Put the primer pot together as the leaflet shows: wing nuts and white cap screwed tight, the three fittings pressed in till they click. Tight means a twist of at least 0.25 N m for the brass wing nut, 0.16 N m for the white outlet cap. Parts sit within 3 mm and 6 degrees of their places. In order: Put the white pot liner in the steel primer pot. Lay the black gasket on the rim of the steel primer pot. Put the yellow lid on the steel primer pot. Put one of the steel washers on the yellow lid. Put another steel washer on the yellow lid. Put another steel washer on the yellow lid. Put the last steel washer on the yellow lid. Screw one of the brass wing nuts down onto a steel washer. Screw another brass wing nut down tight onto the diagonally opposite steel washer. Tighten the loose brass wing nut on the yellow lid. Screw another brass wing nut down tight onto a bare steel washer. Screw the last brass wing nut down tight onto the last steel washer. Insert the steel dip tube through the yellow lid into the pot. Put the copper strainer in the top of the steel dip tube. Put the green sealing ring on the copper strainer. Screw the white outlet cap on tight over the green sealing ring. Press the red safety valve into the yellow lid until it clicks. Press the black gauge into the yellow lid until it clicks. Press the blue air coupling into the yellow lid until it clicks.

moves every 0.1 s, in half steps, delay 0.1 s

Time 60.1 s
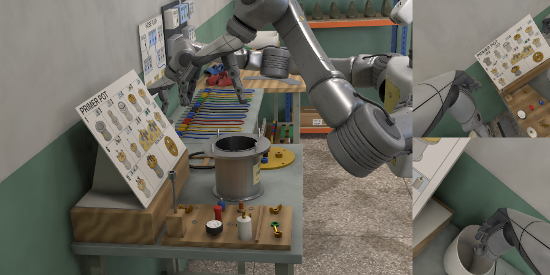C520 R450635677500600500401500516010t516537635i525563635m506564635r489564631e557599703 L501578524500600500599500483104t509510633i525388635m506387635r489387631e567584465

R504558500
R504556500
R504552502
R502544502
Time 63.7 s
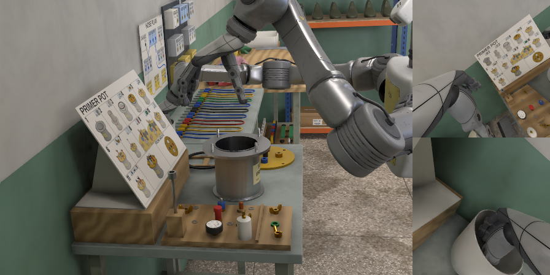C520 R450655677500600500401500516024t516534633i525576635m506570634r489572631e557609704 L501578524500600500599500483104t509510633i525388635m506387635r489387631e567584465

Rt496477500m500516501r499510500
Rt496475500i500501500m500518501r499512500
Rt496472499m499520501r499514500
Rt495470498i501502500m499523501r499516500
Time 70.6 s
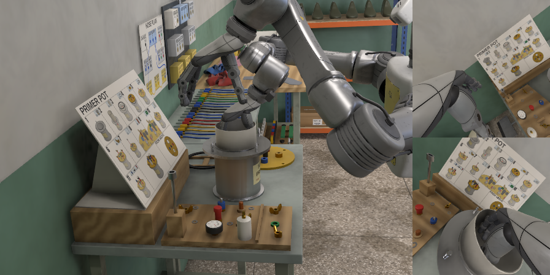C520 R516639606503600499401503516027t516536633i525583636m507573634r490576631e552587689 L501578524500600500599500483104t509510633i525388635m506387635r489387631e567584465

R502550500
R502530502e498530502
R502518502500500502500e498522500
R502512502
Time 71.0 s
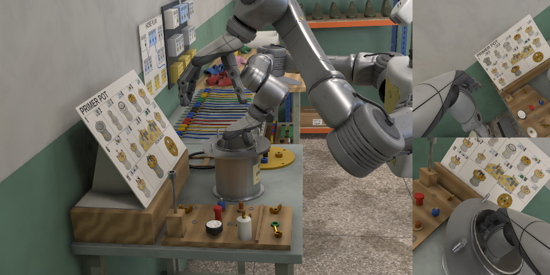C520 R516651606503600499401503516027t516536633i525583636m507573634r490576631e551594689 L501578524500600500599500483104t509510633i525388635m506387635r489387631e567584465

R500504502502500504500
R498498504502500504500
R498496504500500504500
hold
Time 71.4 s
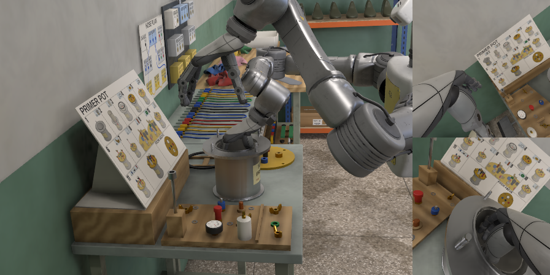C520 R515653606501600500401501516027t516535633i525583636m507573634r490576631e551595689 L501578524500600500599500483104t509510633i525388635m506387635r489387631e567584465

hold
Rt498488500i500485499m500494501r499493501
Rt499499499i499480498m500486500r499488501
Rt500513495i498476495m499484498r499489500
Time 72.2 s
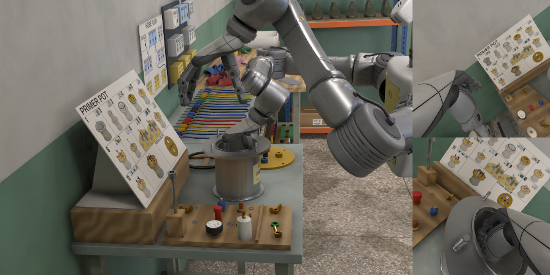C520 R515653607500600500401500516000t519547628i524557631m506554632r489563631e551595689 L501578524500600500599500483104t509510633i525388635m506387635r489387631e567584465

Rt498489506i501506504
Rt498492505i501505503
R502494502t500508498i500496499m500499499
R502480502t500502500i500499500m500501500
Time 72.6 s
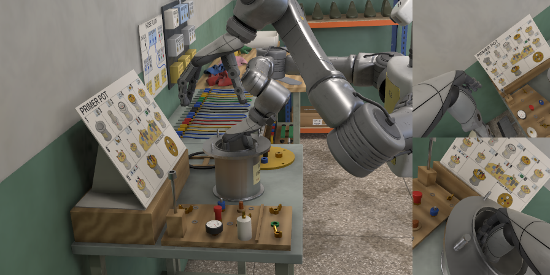C520 R515653606500600500401500516010t516537634i525563636m507562635r489563631e551595689 L501578524500600500599500483104t509510633i525388635m506387635r489387631e567584465

R502460504i500501500m500501500
R504430504t499496502
R504406502
R502394500
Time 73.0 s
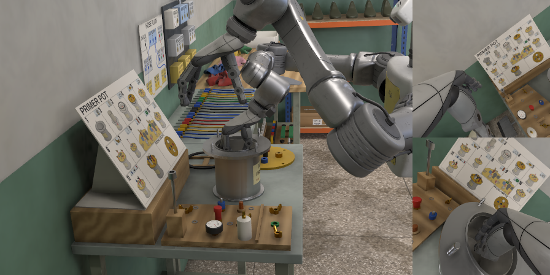C520 R515645607499600500401499516007t517539634i525562635m507563635r489563631e551590690 L501578524500600500599500483104t509510633i525388635m506387635r489387631e567584465

R502402500
R502426502
R502454504
R502478502
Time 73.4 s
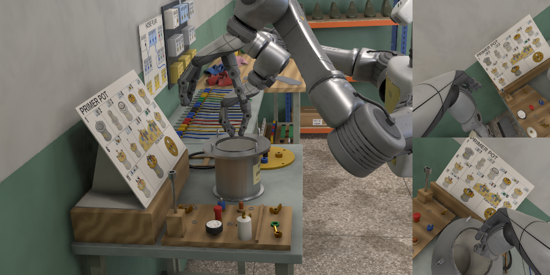C520 R515625607499600500401499516008t516538635i525563635m507563635r489563631e553579689 L501578523500600500599500483104t509510633i525388635m506387635r489387631e567584465

hold
hold
hold
Rt500498500i500504501m500501500
Rt497486503i501518504m500511503r500493495
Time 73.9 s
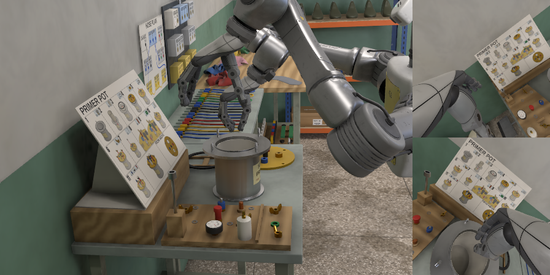C520 R515622607500600500401500516008t516538635i525563635m507563635r489563631e554577689 L501578524500600500599500483104t509510633i525388635m506387635r489387631e567584465

Rt495468502i501535503m500525504r500480478
Rt494461499i501539499m500538501r500478457
Rt495465496i500531496m500537498r501489450
Rm500525496r501500465
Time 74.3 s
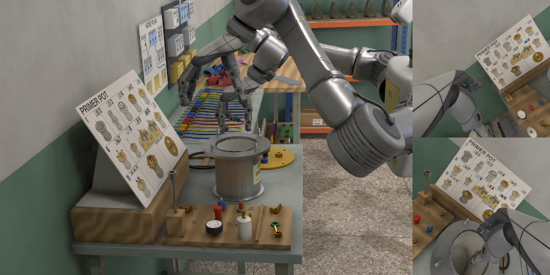C520 R515622607500600500401500516065t512510637i526596639m507587639r489543607e554577689 L501578524500600500599500483104t509510633i525388635m506387635r489387631e567584465

R504498502m500512498
Rm500504499r500501495
Rt500503501i500499500m500499500
R502492504t501507501i500496501m500495500
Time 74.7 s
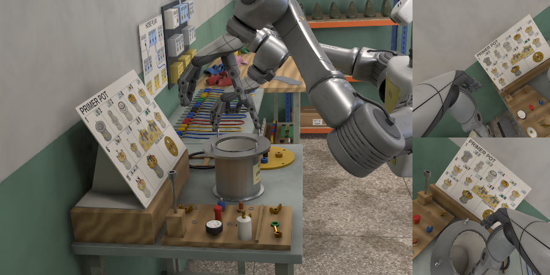C520 R515622607500600500401500516104t509490633i526612635m507612635r489543572e554577689 L501578524500600500599500483104t509510633i525388635m506387635r489387631e567584465

R502482508t502510501i500493500m500492500
R501478514t502510500i500490500m500490500
R499482522t502509500i500490500m500489500
R498486532t502509500i500490500m500489500
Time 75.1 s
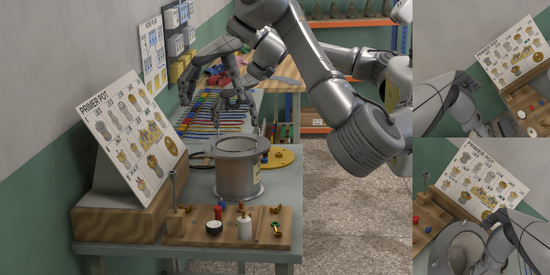C520 R515620608500600500401500516088t510500634i526604636m507604635r489543571e555576690 L501578524500600500599500483104t509510633i525388635m506387635r489387631e567584465

R496492538t502510500i500490500m500489500
R496498544t502510500i500490500m500489500e512514535
R495504548t502510500i500490500m500489500
R495510550t502510500i500489500m500489500
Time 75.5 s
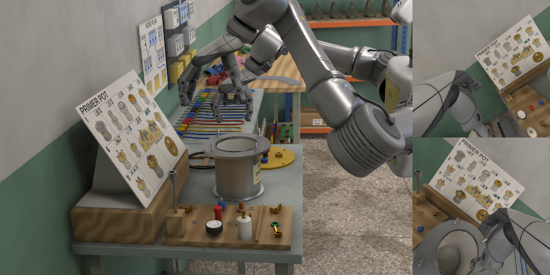C520 R513618616499600500401500516062t512512634i526591636m507590635r489543571e557576697 L501578524500600500599500483104t509510633i525388635m506387635r489387631e567584465

R495514548t501509500i500489500m500489500
R495522548t501509500i500489500m500489500
R495528548500500498500t501509500i500494500m500495500
R495538552t500503500i500494500m500496500
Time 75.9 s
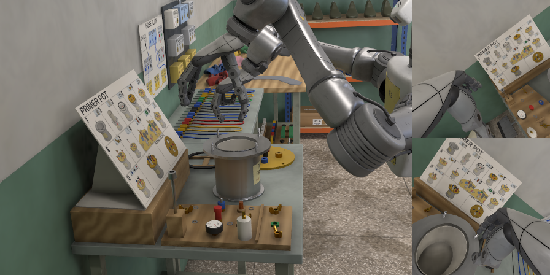C520 R512622626499600500401499516037t514523634i526577636m507576636r489543571e561579706 L501578524500600500599500483104t509510633i525388635m506387635r489387631e567584465

R493548556t501503500m500498500
R492560566t500502499i500497499m500497499
R494568574t500499500m500499500
R496574578t500501500
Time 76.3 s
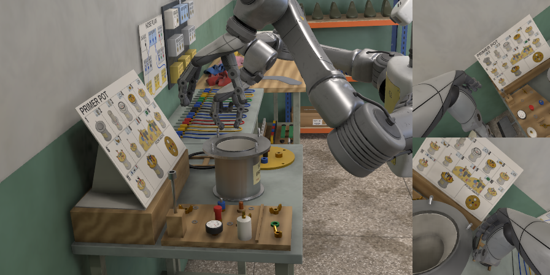C520 R510632638501600500401501516027t515528634i526571636m507572635r489543571e567586716 L501578524500600500599500483104t509510633i525388635m506387635r489387631e567584465

R496576578t500505499i500498500m500497499r500500499
R496574576t501512497i499495499m500495498r500500497
R496570570t500500501i500502500m500501500r500500499
R497562556t499496501i500503501m500503501r500500501
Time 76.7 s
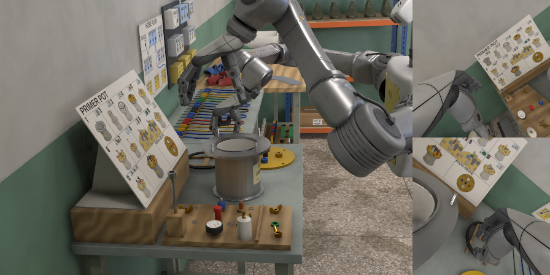C520 R508649654501600500401501516019t516533633i525569635m507569634r489543570e576595727 L501578524500600500599500483104t509510633i525388635m506387635r489387631e567584465

R498554540
R501542526
R501534514
R502520508
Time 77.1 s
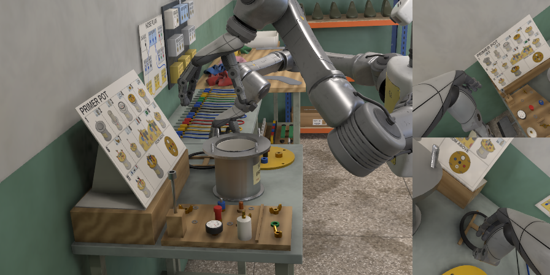C520 R507661663501600500401501515026t515529634i525572636m507572635r489543571e581601732 L501578524500600500599500483104t509510633i525388635m506387635r489387631e567584465

hold
hold
hold
hold
hold
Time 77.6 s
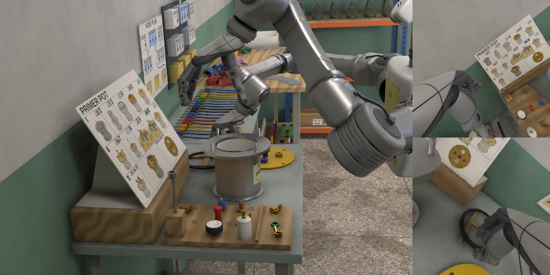C520 R507663664500600500401500516026t515529634i525572636m507572635r489543571e582602733 L501578524500600500599500483104t509510633i525388635m506387635r489387631e567584465

R500498498
hold
hold
R502508500
R504516500502500502500
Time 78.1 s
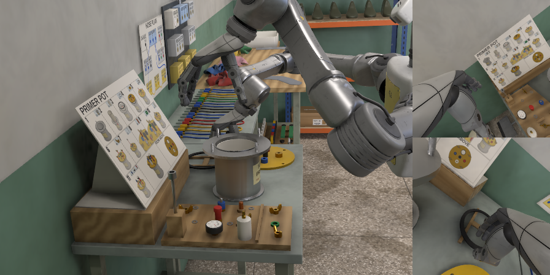C520 R507663664500600500401500516026t515529634i525572636m507572635r489543571e581602732 L501578524500600500599500483104t509510633i525388635m506387635r489387631e567584465

R504524500
R502526500
R502522502
R502514502
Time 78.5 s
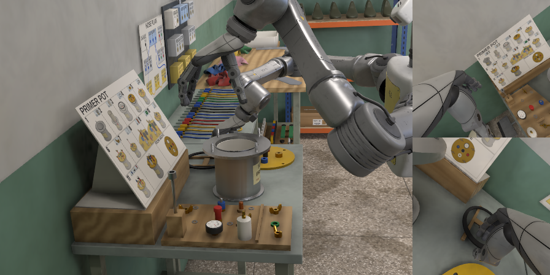C520 R507669664500600501401500516026t515529634i525572636m507572635r489543571e581605732 L501578524500600500599500483104t509510633i525388635m506387635r489387631e567584465

hold
hold
Rt500501500i500497500m500499500
Rt501505500i500494500m500495500
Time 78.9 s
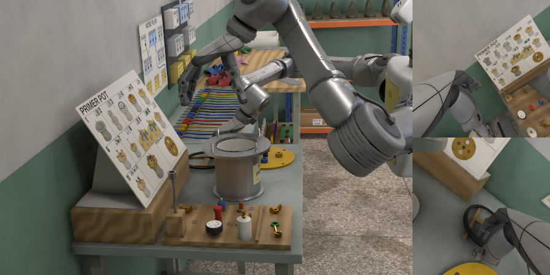C520 R507670664500600501401500516026t515529634i525572636m507572635r489543571e581606732 L501578524500600500599500483104t509510633i525388635m506387635r489387631e567584465

Ri500494500
Ri500494499m500495500
Rt500503500i500494499m500495500
Rt500503500i500495500m500495500
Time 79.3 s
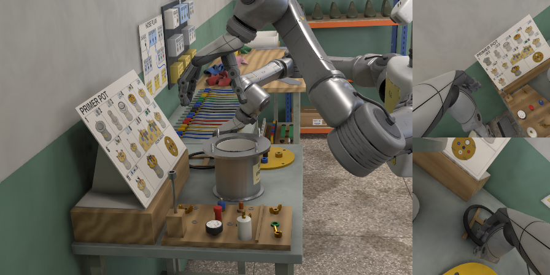C520 R507670664500600501401500516015t516534634i525564635m507566635r489543571e581606732 L501578524500600500599500483104t509510633i525388635m506387635r489387631e567584465

Rt500503500i500496500m500495500
Rt501504500i500500501m500495500
Rt500499500i500501500m500495500
Rt500504499i499497499m500499499
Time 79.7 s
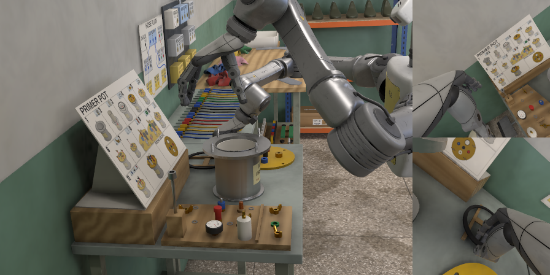C520 R507670664500600501401500516010t516536634i526562636m507561636r489543571e581606732 L501578524500600500599500483104t509510633i525388635m506387635r489387631e567584465

Rt501509497i499494498m500497497r500501498
Rt501509498m500498498r500500497
Rt501509497m500497498r500500497
Rt501509497m500496498r500500497
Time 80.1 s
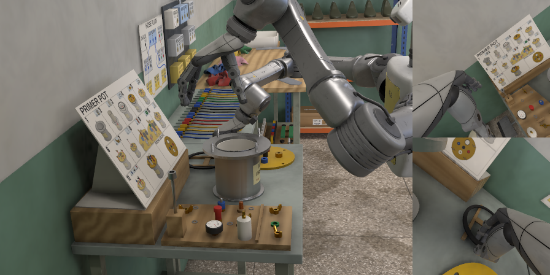C520 R507670664500600501401500516008t516536634i525560635m507561635r489544569e581606732 L501578524500600500599500483104t509510633i525388635m506387635r489387631e567584465

Rt501510497i499495498r500500497
Rt501510497m499495498r500500497
Rt501510497r500501497
Rt501510498r500501497
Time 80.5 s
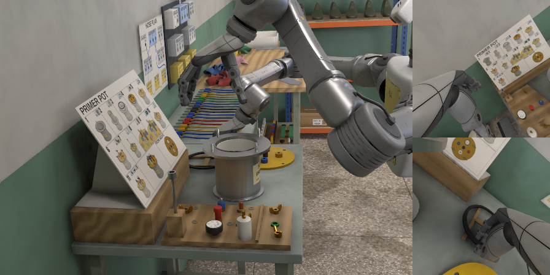C520 R507670664500600501401500516007t516537634i525560635m507561635r489544565e581606732 L501578524500600500599500483104t509510633i525388635m506387635r489387631e567584465

hold
Rt501510498r500501497
Rt501510497
hold
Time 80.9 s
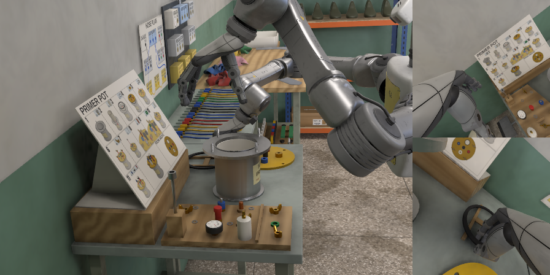C520 R507670664500600501401500516008t516537634i525560635m506561635r489545562e581606732 L501578524500600500599500483104t509510633i525388635m506387635r489387631e567584465

Rt501510497r500501499
Rt501510497
Rt501510497
Rt500510497
R502496500t500510497
R502484500t500510497
R504470500t500510497
R508458502t500510497
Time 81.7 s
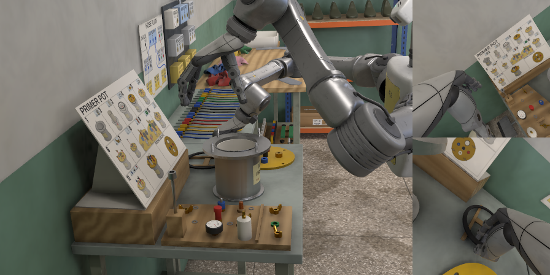C520 R507669664500600501401500516007t516537634i525560635m506561635r489546560e581605732 L501578524500600500599500483104t509510633i525388635m506387635r489387631e567584465

R512452503t500510497
R520448503t500510497
R528444503t500510497
R536440504t500509497
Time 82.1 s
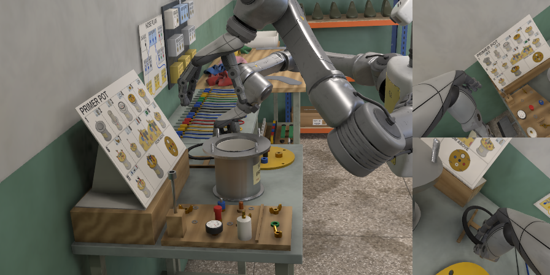C520 R509659664499600501401499516007t516537634i525560635m506561635r489546560e583600733 L501578524500600500599500483104t509510633i525388635m506387635r489387631e567584465

R540440504t500511496i499494498
R536446500t500512496m500494498
R528450496t500514496i499493498m500493497
R525454489t500513496
